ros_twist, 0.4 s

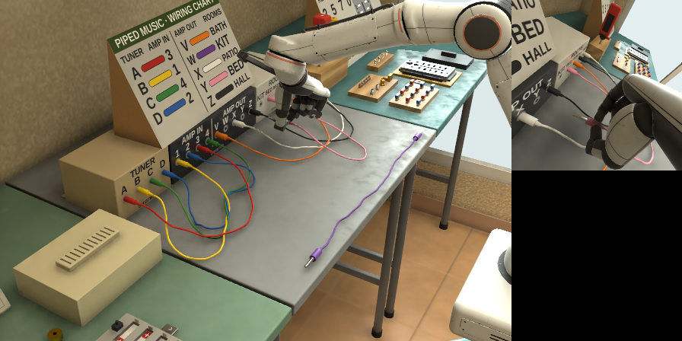R 716 -114 61, 19 -2 -98, 0 -100 2, 0, tips 25 52 154, 26 80 156, 9 64 89, -14 61 80, -31 59 72. Base. Camera 29 1136 800, 45 -72 -52, -85 -53 0

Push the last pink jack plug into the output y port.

twist: {linear: {x: 0.058, y: 0.002, z: -0.023}, angular: {x: 0.00, y: -0.02, z: -0.07}}
gripper: {position: 0.000}
thumb: {thumb_x: 0.000, thumb_y: 0.000, thumb_z: 0.000}
index: {index_x: 0.000, index_y: 0.000, index_z: 0.000}
middle: {middle_x: 0.000, middle_y: 0.000, middle_z: 0.000}
ring: {ring_x: 0.000, ring_y: 0.000, ring_z: 0.000}
little: {little_x: 0.000, little_y: 0.000, little_z: 0.000}
cmd_vel: {linear: {x: 0.000, y: 0.000}, angular: {z: 0.000}}
